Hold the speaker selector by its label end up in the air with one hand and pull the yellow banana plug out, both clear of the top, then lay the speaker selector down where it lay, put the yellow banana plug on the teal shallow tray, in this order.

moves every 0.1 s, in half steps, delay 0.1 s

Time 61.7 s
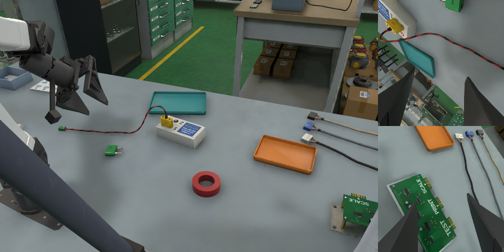C535 R591607350477566572557449565075 L434608426561566545420551532075

hold
R490504505501490490500 L510494495486492495500
R476508516503476476500 L523486489460478488496
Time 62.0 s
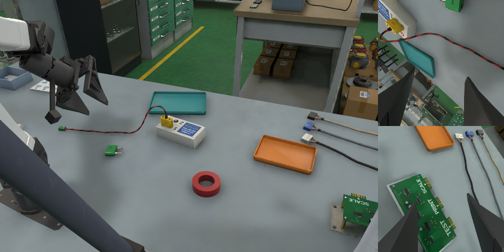C535 R591607350477566572557449565075 L434608426561566545420551532075

R457506537507452456500 L547466486431462479500
R437498562513430434500 L571440485405448472496
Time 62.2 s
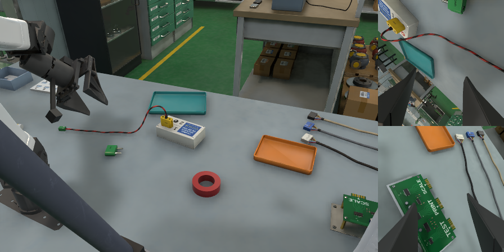C535 R590608351476566571554448566075 L436608426561567543421555527071

R419492580519412418500 L590422488388438471500
R404490594522402411500 L603416486378428473497
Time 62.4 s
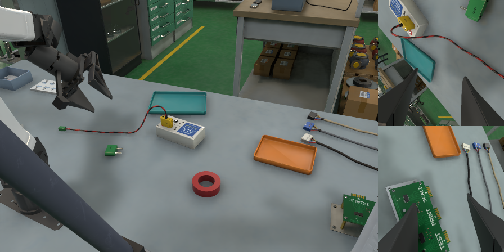C535 R585607355473567569536441572075 L441604426562570536423563511067

R396500598527396412500 L607420485370424479500
R393516601527394417500 L609430482366420489496
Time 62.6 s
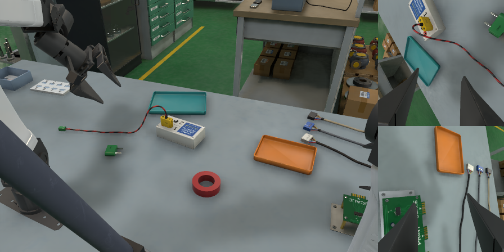C535 R576606362468569565507433574075 L448597427563573527427568487064

R395524605532394419500 L610442484365418499500
R398522610539394420500 L607452487366416510497
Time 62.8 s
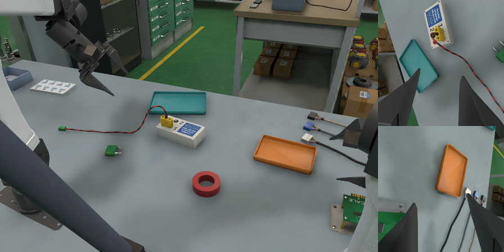C535 R566608368462571560478431568075 L456592427563576516434563460060

R397518617546392420500 L604462490377420519500
R396520622550392424500 L597472492387426526500
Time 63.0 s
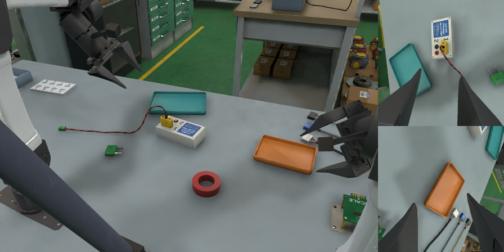C535 R557609375458573555450431553075 L465588426562579504441549436057

R393522622555392428500 L585480494408442526500
R390524622558390431500 L568484496430458519500
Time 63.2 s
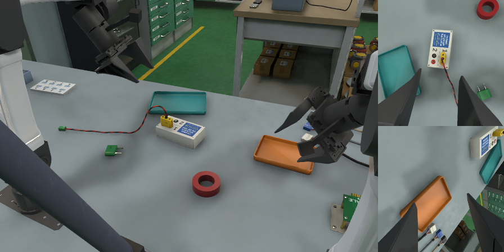C535 R548610382455574551430436531075 L472585426559581493450530419057

R389526621562390435500 L546490496453474514500
R386528621565390438500
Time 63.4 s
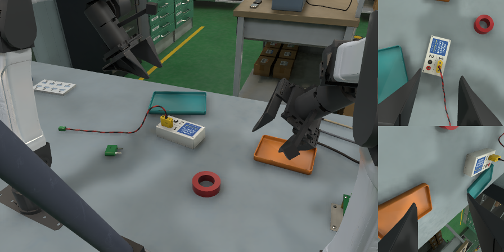C535 R538611389452574547417444504075 L478584426557581486456516412057

R385530622570390442500 L513498498
R382534620572390446500
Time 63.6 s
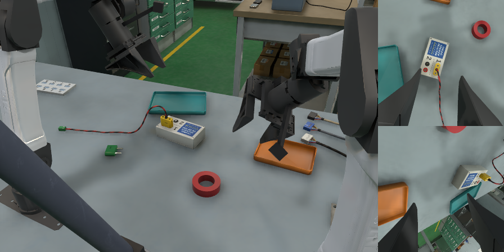C535 R529613396449574544414455476075 L479583426556581483459510409057

R384540614569394452500
R388544604564400455500
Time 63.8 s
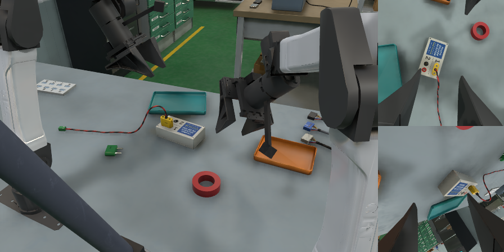C535 R520615403446573542419470449075 L479583426555581482460508409057

R404542586553416464500
R425536564538436472500
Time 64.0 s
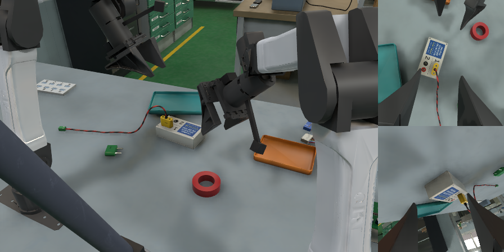C535 R511618410443573538431484429075 L479583426555581482460507409057

R452524546524458481500
R475514531
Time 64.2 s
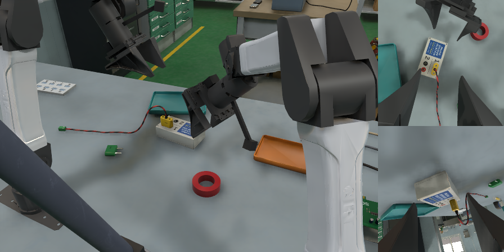C535 R505621413442573535443494418075 L479583426555581482460507409057

hold
hold
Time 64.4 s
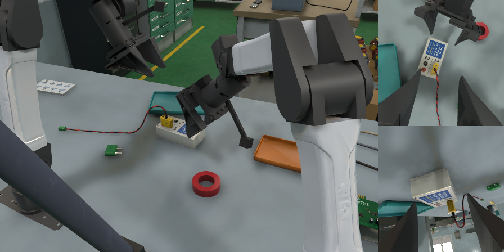C535 R503621416441573535447498415075 L479583426555581482460507409057

R501510508502496494500
R496510510502492494500
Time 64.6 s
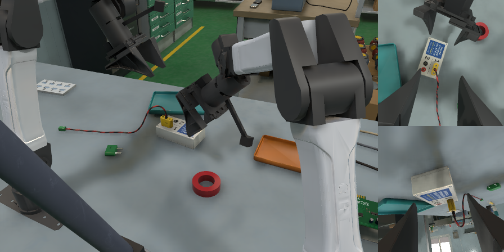C535 R503620416441573535448499415075 L479583426555581482460507409057

R490508515504486493500
R485510524507482492500
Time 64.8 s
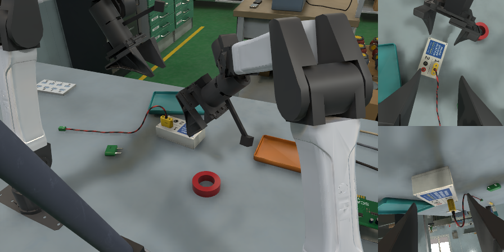C535 R503620416441573535449500414075 L479583426555581482460507409057

R482512532508480491500
R480516535509486492500
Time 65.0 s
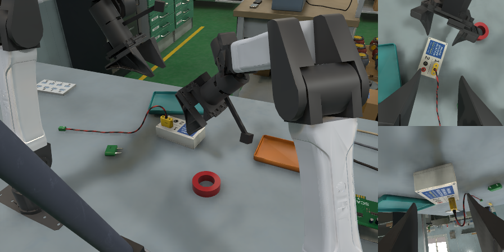C535 R502620418441573535451503413075 L479583426555581482460507409057

R478520534508492494500
R478526528
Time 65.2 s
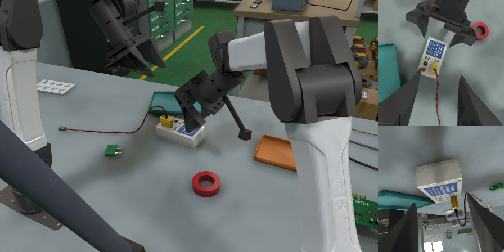C535 R501620421441572535454505411075 L479583426555581482460507409057

R479528524
R476528527504500498500
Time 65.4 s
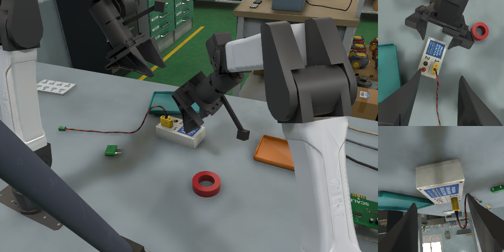C535 R500621422441573535455505411075 L479583426555581482460507409057

R474530530
R469536532
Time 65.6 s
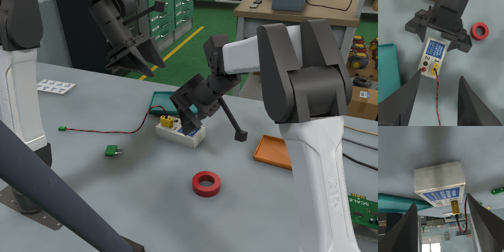C535 R499623422441573534455505411075 L479583426555581482460507409057

R463542534
R461546532
